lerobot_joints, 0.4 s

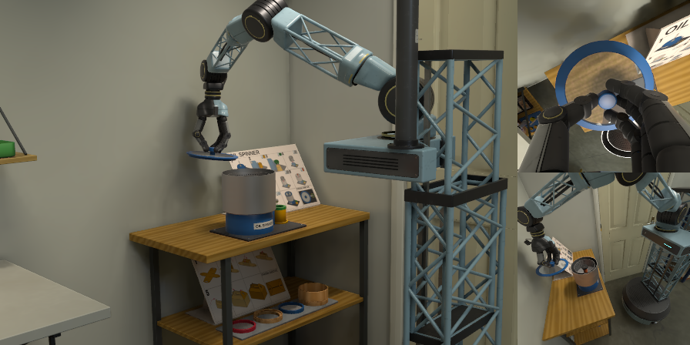R joints -19 57 -41 71 41 65 94, 899 -30 293, 4 4 -100, -50 -87 -5, 27, tips 0 -20 175, 30 12 175, 0 30 180, -30 12 175. Torso joints 640. Camera -914 1641 569, 68 -72 -15, -73 -68 -2
{"j1.pos": -19.0, "j2.pos": 56.6, "j3.pos": -41.5, "j4.pos": 70.8, "j5.pos": 40.6, "j6.pos": 64.7, "j7.pos": 94.3, "grip.pos": 18, "thumb_x.pos": 0.0, "thumb_y.pos": -20.0, "thumb_z.pos": 174.9, "index_x.pos": 30.3, "index_y.pos": 11.5, "index_z.pos": 175.2, "middle_x.pos": 0.0, "middle_y.pos": 30.1, "middle_z.pos": 180.0, "ring_x.pos": -30.3, "ring_y.pos": 11.9, "ring_z.pos": 175.0, "t1.pos": 639.8}

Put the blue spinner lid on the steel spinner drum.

{"j1.pos": -26.9, "j2.pos": 45.3, "j3.pos": -44.1, "j4.pos": 88.7, "j5.pos": 38.0, "j6.pos": 59.6, "j7.pos": 92.1, "grip.pos": 8, "thumb_x.pos": 0.0, "thumb_y.pos": -6.3, "thumb_z.pos": 169.7, "index_x.pos": 30.3, "index_y.pos": 11.0, "index_z.pos": 175.2, "middle_x.pos": 0.0, "middle_y.pos": 5.7, "middle_z.pos": 172.4, "ring_x.pos": -30.3, "ring_y.pos": 11.8, "ring_z.pos": 175.1, "t1.pos": 640.1}
